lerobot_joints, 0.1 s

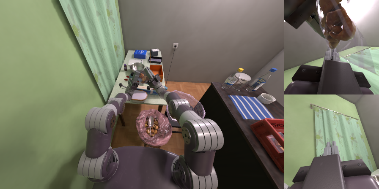R joints -10 33 70 26 -33 -94 35, 607 26 1114, 39 61 69, 84 -54 0, 6. L joints -2 50 62 23 -22 -113 -129, 606 95 1080, 33 -35 88, 89 44 -15, 6. Torso joints 622. Base. Head 5 48. Camera 22 7 1496, 66 6 -74, 9 -100 0
{"right_j1.pos": -9.7, "right_j2.pos": 33.4, "right_j3.pos": 70.1, "right_j4.pos": 25.9, "right_j5.pos": -32.6, "right_j6.pos": -93.8, "right_j7.pos": 34.8, "right_grip.pos": 6, "left_j1.pos": -1.8, "left_j2.pos": 50.5, "left_j3.pos": 61.8, "left_j4.pos": 22.9, "left_j5.pos": -21.8, "left_j6.pos": -112.7, "left_j7.pos": -128.6, "left_grip.pos": 7, "t1.pos": 621.8, "forward.pos": 0.0, "left.pos": 0.0, "turn_left.pos": 0.0, "pan.pos": 5.0, "tilt.pos": 48.0}

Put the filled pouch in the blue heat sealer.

{"right_j1.pos": -9.7, "right_j2.pos": 34.0, "right_j3.pos": 70.1, "right_j4.pos": 25.7, "right_j5.pos": -32.6, "right_j6.pos": -94.2, "right_j7.pos": 34.6, "right_grip.pos": 7, "left_j1.pos": -0.2, "left_j2.pos": 49.4, "left_j3.pos": 61.9, "left_j4.pos": 23.1, "left_j5.pos": -25.3, "left_j6.pos": -111.8, "left_j7.pos": -129.3, "left_grip.pos": 7, "t1.pos": 621.8, "forward.pos": 0.0, "left.pos": 0.0, "turn_left.pos": 0.0, "pan.pos": 4.9, "tilt.pos": 48.0}
